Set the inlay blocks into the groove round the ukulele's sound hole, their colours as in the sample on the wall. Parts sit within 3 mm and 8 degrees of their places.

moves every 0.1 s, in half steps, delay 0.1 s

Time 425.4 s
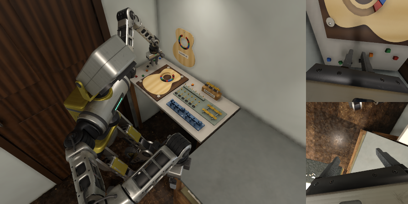C549 R510685315500600500531500595110e453642272 L483728542494600508422501438025e453620505

L466514571500450502500
L477516553500462502500
L485516534502476500500
L492516518502488500500
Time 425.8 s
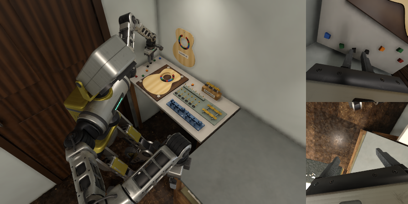C549 R510685315500600500531500595110e453642272 L476731556491599505448499415025e455627509

L496510508
hold
hold
hold
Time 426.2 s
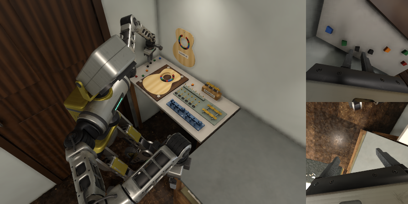C549 R510685315500600500531500595110e453642272 L475733558491599505450500413025e455629509

hold
L500506500500496500500
L500512502500492500500
L500516502
L498518502
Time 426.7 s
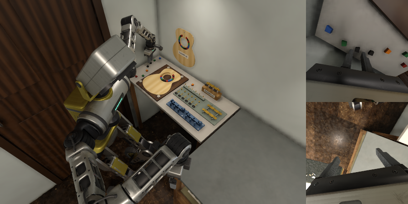C549 R510685315500600500531500595110e453642272 L475735558491599505453500412025e456630510

L498516500
L498514500
L500508500
L500504502
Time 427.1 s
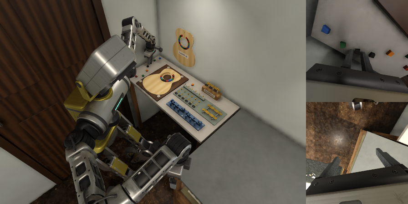C549 R510685315500600500531500595110e453642272 L475738558491599505453500412025e456632511

hold
L500500500500500500475
hold
hold
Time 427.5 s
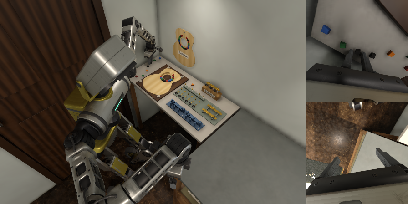C549 R510685315500600500531500595110e453642272 L475738558491599505453500412013e456632511

hold
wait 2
L500488500
L500474498500502500500
L504472492500508500500
